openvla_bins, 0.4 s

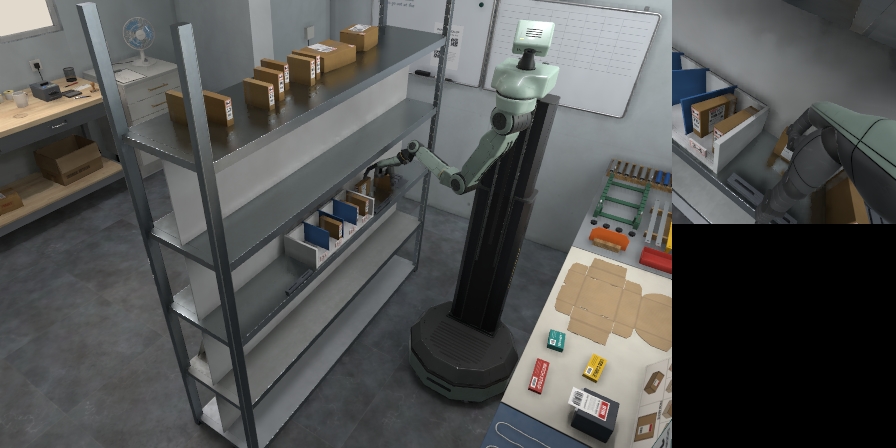R 227 -212 2524, -23 88 42, -90 -35 25, 97, tips 20 -18 146, 27 50 77, 5 144 147, -13 45 71. Base. Camera 1440, 1 -81 -58

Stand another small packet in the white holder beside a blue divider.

128 128 128 128 128 128 214 128 128 128 128 128 128 128 128 128 128 128 128 67 128 128
